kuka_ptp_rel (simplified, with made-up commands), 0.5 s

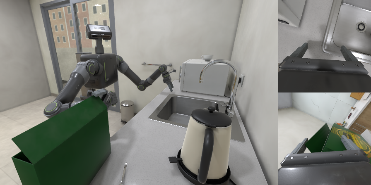R joints 1 59 117 -44 -103 133, 401 -637 1132, 12 -97 21, -44 -24 -86, 110. L joints 42 12 96 11 -109 11, 647 234 972, 45 0 -89, 0 -100 0, 110. Torso joints 704. Camera 712 -1007 1342, -28 90 -32, 95 30 -1

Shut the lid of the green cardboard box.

R: PTP_REL {A1 -4.14, A2 -2.15, A3 -2.29, A4 -2.14, A5 2.65, A6 15.72}
L: PTP_REL {A1 0.00, A2 0.04, A3 -0.04, A4 0.05, A5 0.04, A6 0.01}
